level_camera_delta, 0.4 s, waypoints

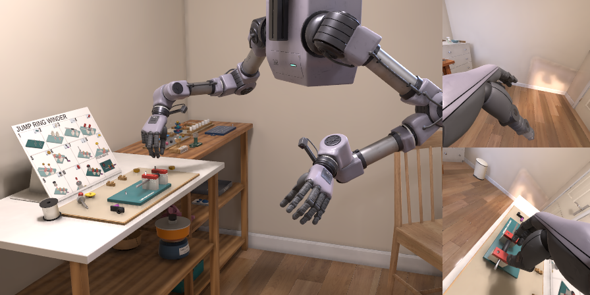R -234 480 1888, 2 100 -3, -34 -2 -94, 29, tips 15 25 124, 22 69 125, 5 69 125, -11 40 66, -27 38 59. L 157 454 1234, -70 69 -18, -8 17 98, 96, tips 15 12 123, 26 -105 124, 5 -106 125, -16 -106 122, -40 -102 103. Base. Camera 619, 0 24 97, 100 2 0

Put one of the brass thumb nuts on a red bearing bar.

R500500500500500500501t500500500i500500500m500500500r500500500l500500500 L500500500 B484499498
